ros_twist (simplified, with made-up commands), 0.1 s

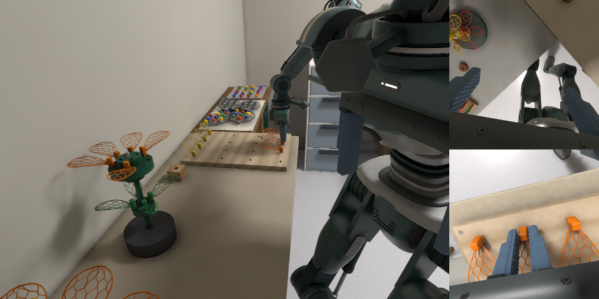R 38 -492 31, -5 3 -100, 53 85 0, 14. L 311 236 344, 0 0 -100, -1 -100 0, 110. Base. Camera 512 404 518, -23 -86 -46, -95 30 -9

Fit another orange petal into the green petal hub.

right_twist: {linear: {x: 0.000, y: 0.000, z: 0.000}, angular: {x: -0.02, y: 0.02, z: 0.02}}
right_gripper: {position: 0.007}
left_twist: {linear: {x: 0.000, y: 0.000, z: 0.000}, angular: {x: 0.00, y: 0.00, z: 0.00}}
left_gripper: {position: 0.110}
cmd_vel: {linear: {x: 0.000, y: 0.000}, angular: {z: 0.00}}
